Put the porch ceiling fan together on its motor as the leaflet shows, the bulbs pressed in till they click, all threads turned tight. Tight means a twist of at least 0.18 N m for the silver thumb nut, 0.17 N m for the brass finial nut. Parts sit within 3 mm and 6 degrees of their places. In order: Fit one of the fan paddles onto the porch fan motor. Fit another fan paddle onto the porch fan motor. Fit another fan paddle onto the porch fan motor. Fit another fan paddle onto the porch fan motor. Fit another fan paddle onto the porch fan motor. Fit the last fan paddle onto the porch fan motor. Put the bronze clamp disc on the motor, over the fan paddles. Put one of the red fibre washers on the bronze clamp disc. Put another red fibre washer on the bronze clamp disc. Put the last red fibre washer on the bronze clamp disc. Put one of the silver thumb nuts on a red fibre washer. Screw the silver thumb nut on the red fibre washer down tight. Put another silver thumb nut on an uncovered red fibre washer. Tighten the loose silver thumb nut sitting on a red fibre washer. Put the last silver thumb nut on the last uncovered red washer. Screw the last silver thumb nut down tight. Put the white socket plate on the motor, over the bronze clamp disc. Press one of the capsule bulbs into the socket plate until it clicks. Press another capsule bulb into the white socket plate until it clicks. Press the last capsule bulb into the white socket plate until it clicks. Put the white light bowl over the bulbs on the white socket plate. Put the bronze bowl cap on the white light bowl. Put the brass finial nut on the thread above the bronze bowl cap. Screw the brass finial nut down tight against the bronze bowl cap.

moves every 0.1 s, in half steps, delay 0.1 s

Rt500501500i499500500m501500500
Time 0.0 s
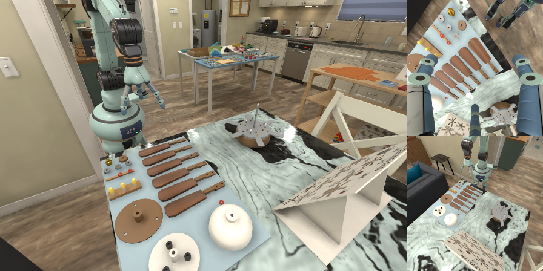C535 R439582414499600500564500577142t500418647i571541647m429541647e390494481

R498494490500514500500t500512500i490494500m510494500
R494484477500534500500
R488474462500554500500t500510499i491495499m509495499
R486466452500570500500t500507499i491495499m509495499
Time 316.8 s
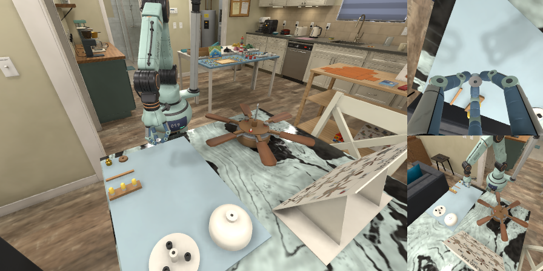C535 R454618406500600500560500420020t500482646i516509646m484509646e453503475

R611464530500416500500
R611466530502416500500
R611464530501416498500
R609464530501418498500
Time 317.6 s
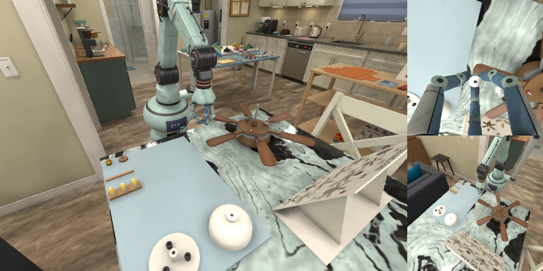C535 R502602419499600500594501535020t500482646i516510646m484509646e466499486

R609466530502416500500i491493495m510495496
R609466530502416500500
R611466531501416498500
R611466530500416498500
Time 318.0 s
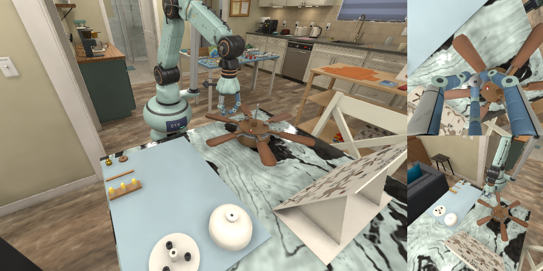C535 R526594426499600500553501585020t500482646i516509646m484509646e473501486

R609474530500416498500
R600490528500422498500
R575528520500442498500
R544564511500466500500
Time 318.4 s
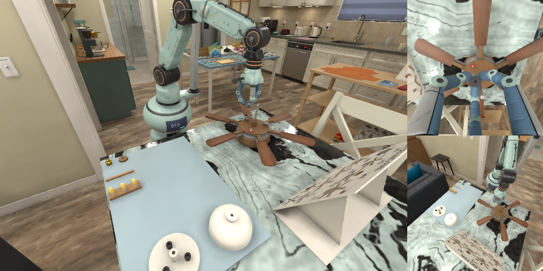C535 R550589432499600500493500600020t500482646i516509646m484509646e485507485

R519582503502484500500
R504584501501496498500
R498570500
R498552500
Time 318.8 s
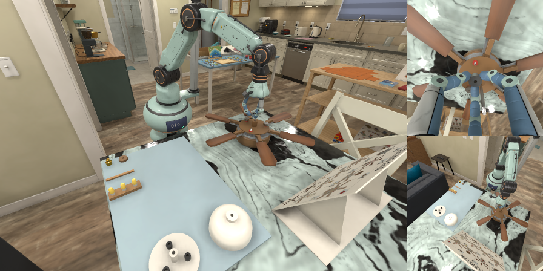C535 R556605434499600501477499597020t500482646i516509646m484509646e491512482

R500530500
R500508498
hold
hold
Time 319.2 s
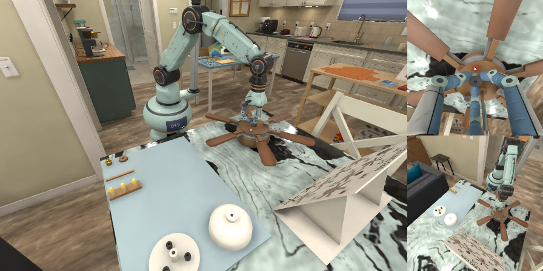C535 R556612434500600500477500597020t500482646i516509646m484509646e493514480

R500508500
R500518500
R500526500
R500528500
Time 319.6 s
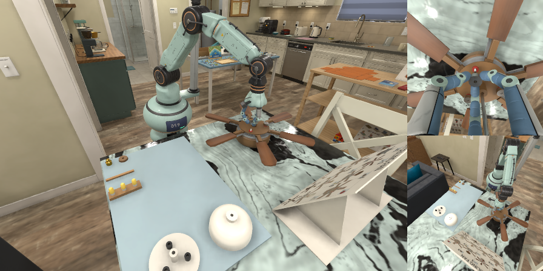C535 R556614434500600500477500597020t500482646i516509646m484509646e493514480

R500522502
R500514500
R500510500
R500510500
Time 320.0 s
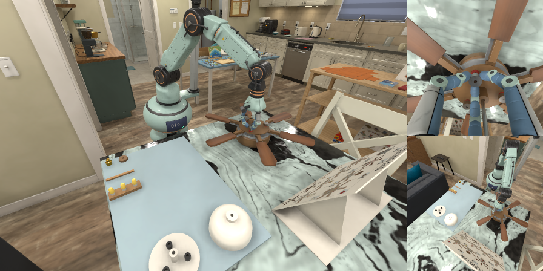C535 R556619434500600500477500597020t500482646i516509646m484509646e495516479

R500512500
R500512500
R498512500
R498510499i490495495m509494495
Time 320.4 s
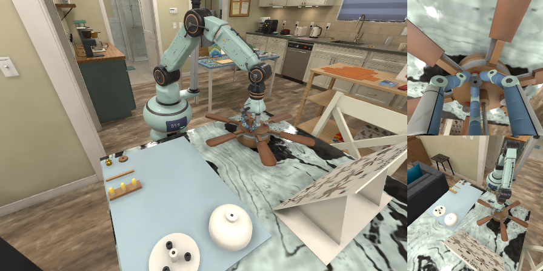C535 R556621434500600500477500597020t500482646i516509646m484509646e495517479

R498506499
hold
hold
R498502499504502499500i492494496m511494495
